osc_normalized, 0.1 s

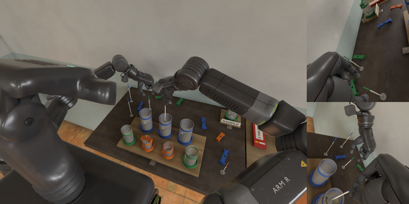R 432 -40 234, 5 8 -100, 64 76 9, 0, tips 15 37 124, 16 53 126, 7 44 73, -10 40 65, -21 39 58. L 568 107 126, 3 -6 -100, -50 86 -7, 20, tips 15 -22 124, 15 -70 126, 7 -43 74, -10 -40 66, -21 -39 60. Base. Camera -5 -198 652, 66 32 -68, 39 -92 -6

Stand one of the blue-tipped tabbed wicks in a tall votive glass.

[0.002, 0.000, -0.104, 0.000, 0.000, 0.000, 1.00, 0.000, 0.000, 0.000, 0.000, 0.000, 0.000, 0.000, 0.000, 0.000, 0.000, 0.000, 0.000, 0.000, 0.000, 0.000, -0.002, -0.001, -0.017, 0.000, 0.000, 0.000, 0.81, 0.000, -0.017, 0.000, 0.000, 0.006, 0.001, 0.000, 0.000, 0.000, 0.000, 0.000, 0.000, 0.000, 0.000, 0.000, 0.000, 0.000, 0.000]
